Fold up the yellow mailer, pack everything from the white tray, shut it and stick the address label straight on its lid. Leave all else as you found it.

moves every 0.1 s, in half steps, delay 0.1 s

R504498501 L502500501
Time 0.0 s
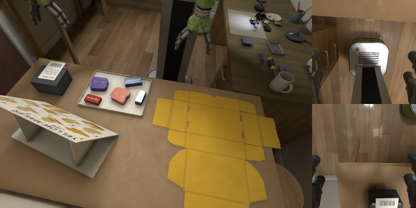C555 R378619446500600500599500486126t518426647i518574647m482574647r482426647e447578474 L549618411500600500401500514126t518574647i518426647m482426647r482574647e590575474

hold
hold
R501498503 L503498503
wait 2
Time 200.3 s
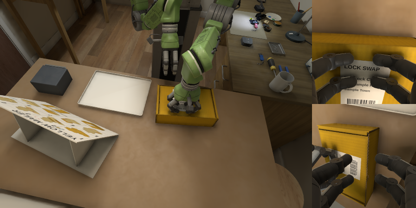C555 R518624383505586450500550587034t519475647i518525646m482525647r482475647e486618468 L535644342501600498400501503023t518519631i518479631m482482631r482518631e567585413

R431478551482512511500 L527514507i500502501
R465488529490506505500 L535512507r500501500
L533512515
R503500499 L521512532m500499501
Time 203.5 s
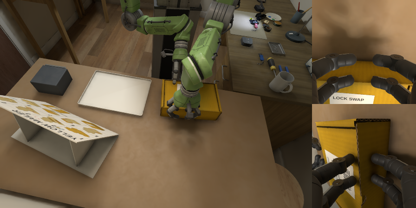C555 R535646381498568426505574567024t519479646i518519647m482519647r482480643e477622469 L534644335501600498400501504020t518518631i518482631m482476634r482518631e565581406

Ri500490497m500489497r500506502 Lm500508496
Rt499508498 Lm500510495
R503536484 L499500510m500511494
R501524490 L496480505m500512494
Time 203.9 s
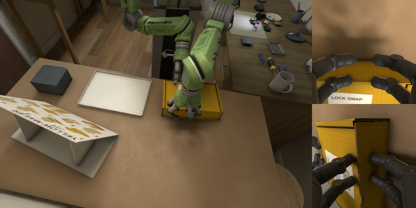C555 R536646381498567426505574567024t519479646i518518646m482518647r482479642e477622469 L535644335501600498400501505020t518518631i518482631m482476634r482518631e566581406

R499512497 L495470503m500513493
R497500503 L497474503
R496490511 L504490506m500499501
R498484520 L511498512502500501500m500495503
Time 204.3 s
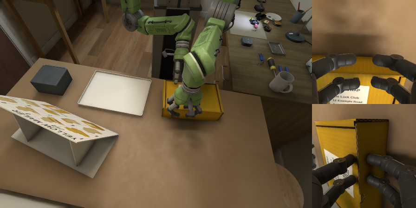C555 R536645381497570428503572570012t518483645i518511644m482510644r482482645e477622468 L535640335500600500400500503020t518518631i518482631m482487627r482518631e565579406

R506486533t500505499r500505498 L515498520500502500500
R522496543t500504499i500497499m500498499r500505498 L515496524500502500500
R532512542500502500500t500496502i500508503m500509503r500497502 L515498524500502500500
R538524531 L514498521500504500500
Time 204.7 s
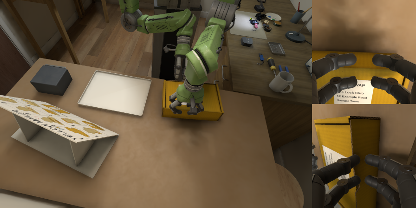C555 R539644389497570429503571570007t518487645i518510644m482509644r482486644e475621466 L537639339500600500400500504020t518518631i518482631m482483630r482518631e568581410

R536534518502502501500 L511500516
R536540506
R526534492 L503500503
R512518477i500501500m500501500
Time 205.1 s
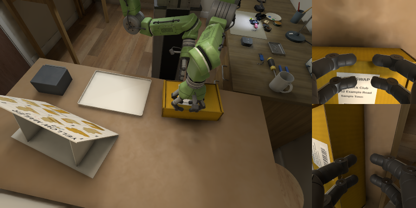C555 R546651390496571429504571571019t518482647i518517647m482517647r482482646e479623464 L539640341500600500400500506020t518518631i518482631m482483630r482518631e569582412

R500504466
R497500463
R498498461
R499498460
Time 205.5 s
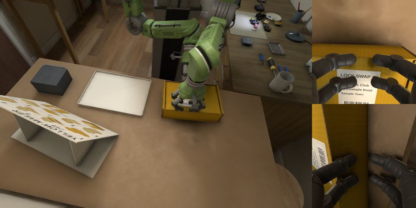C555 R546652383496571430504570571019t518483646i518518647m482518647r482483646e483623463 L539639341500600500400500506020t518518631i518482631m482483630r482518631e569582412

R499500460
R498500461r500498501
R499500472t500498501
R499498485
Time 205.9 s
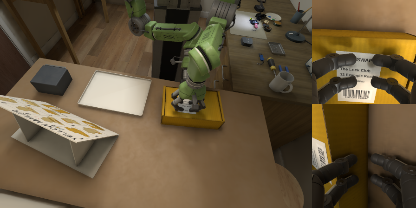C555 R546652375496571430504570571019t518483646i518518647m482518647r482483647e486624462 L539640341500600500400500506020t518518631i518482631m482483630r482518631e569582412

hold
Rr500498500
hold
L501506503
Rt501497500 L502516501
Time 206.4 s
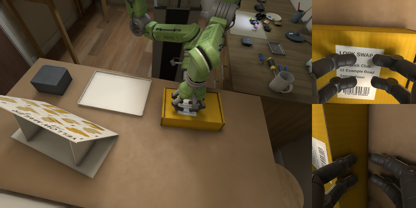C555 R546652374496571430504571571019t518483647i518518647m482518647r482482647e487624462 L539640341500600500400500506020t518518631i518482631m482483630r482518631e569582412

L504524501500502500500
L504524501
L503520511500502500500
Rt500498501 L502510526
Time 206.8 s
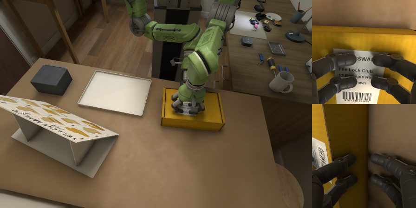C555 R546652374496571430504571571020t519482646i518518647m482518647r482482647e487624462 L539644341500600500400500507019t518518630i518482630m482483630r482518631e569584413

Rr500499500 L504508539
L504508546
L504508546
Rt499498501r500501500 L504506546
